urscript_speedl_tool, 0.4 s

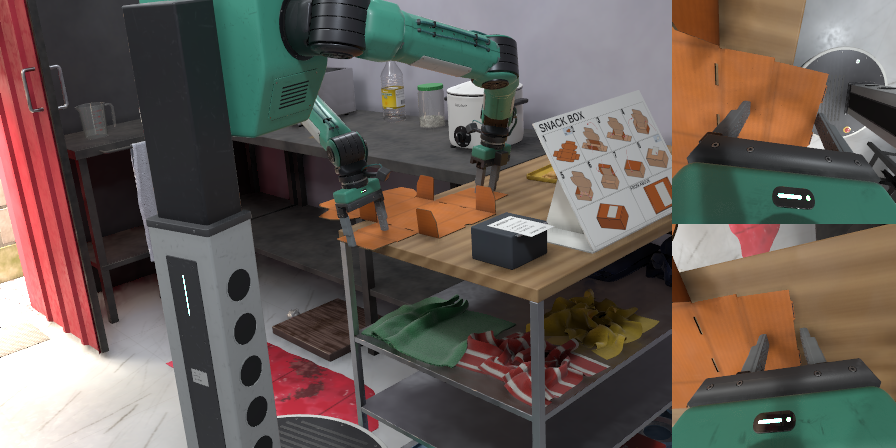R 348 614 2035, -17 98 8, 75 8 66, 47. L 17 614 1752, 16 99 -6, -76 8 -65, 96. Base. Camera 629, -3 32 95, 100 10 0

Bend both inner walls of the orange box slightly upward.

speedl(in_tool([0.001, -0.016, -0.012, 0.03, 0.01, 0.01]), a=5) # right
rq_move(148) # right
speedl(in_tool([0.002, -0.016, -0.012, 0.05, -0.01, -0.01]), a=5) # left
rq_move(31) # left
set_base([0.000, 0.000, 0.000])
